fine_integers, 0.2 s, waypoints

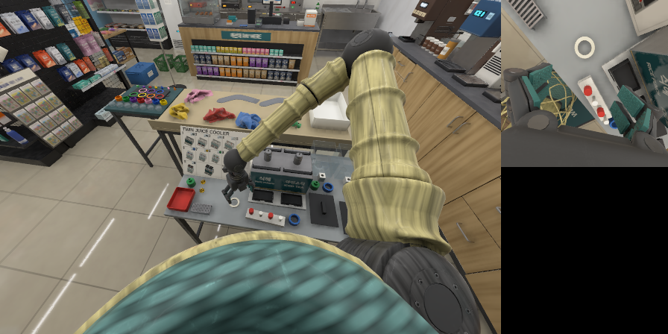R 520 -123 165, -2 -1 -100, 18 -98 1, 106. Base. Head -21 50. Camera 122 -28 852, 60 -23 -77, -35 -94 0
51972,-12262,16456,31193,2769,-262,10571,0,0,0,-3616,8795

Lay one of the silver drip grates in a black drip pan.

53469,-7464,14466,31374,322,-80,10573,-7,0,-6,-3599,8796
